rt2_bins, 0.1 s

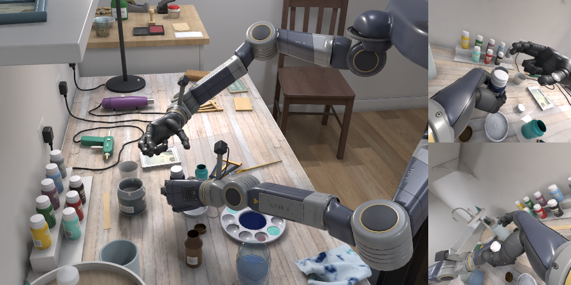R 651 -54 197, -21 97 -14, 97 22 7, 76, tips 15 3 124, 24 93 126, 6 95 125, -10 40 66, -22 39 59. L 637 -28 97, 7 -84 -54, -100 -8 -1, 0, tips 19 -39 121, 22 -50 122, 6 -51 122, -11 -44 55, -22 -42 51. Camera 693 848 768, -14 -84 -53, -99 16 2

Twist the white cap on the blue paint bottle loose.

0 127 127 127 123 131 116 103 128 133 128 128 123 128 128 124 128 128 128 128 128 128 128 131 129 128 128 126 136 255 128 128 128 128 128 128 128 128 128 128 128 128 128 128 128
